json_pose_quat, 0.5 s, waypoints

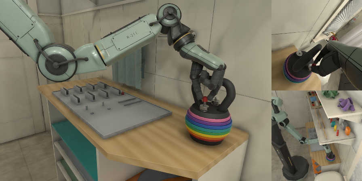R 240 -660 168, -2 -4 -100, -37 -93 5, 4, tips 21 38 149, 22 68 150, 8 54 76, -13 52 67. Base. Camera -331 -515 345, 95 13 -29, 14 -99 1
{"arm": {"position": [0.240, -0.660, 0.168], "rotation": [0.023, 0.982, -0.189, -0.005], "gripper": 0.004, "thumb": [0.021, 0.038, 0.149], "index": [0.022, 0.068, 0.150], "middle": [0.008, 0.054, 0.076], "ring": [-0.013, 0.052, 0.067]}, "base": [0.000, 0.000, 0.000]}

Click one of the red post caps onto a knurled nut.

{"arm": {"position": [0.240, -0.660, 0.161], "rotation": [0.024, 0.982, -0.188, -0.005], "gripper": 0.001, "thumb": [0.022, 0.049, 0.146], "index": [0.024, 0.058, 0.147]}}
